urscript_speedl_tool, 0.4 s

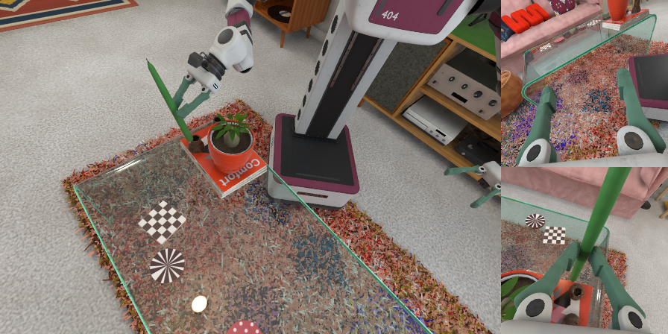R -130 458 478, -59 56 -59, -68 4 73, 17. L 717 563 367, -93 29 -24, -25 2 97, 100. Camera 1104, 10 82 56, 99 -12 0

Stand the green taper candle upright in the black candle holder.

speedl(in_tool([-0.036, 0.022, -0.035, 0.05, 0.04, -0.18]), a=5) # right
rq_move(255) # right
speedl(in_tool([-0.002, 0.001, -0.004, 0.00, 0.01, 0.00]), a=5) # left
rq_move(0) # left
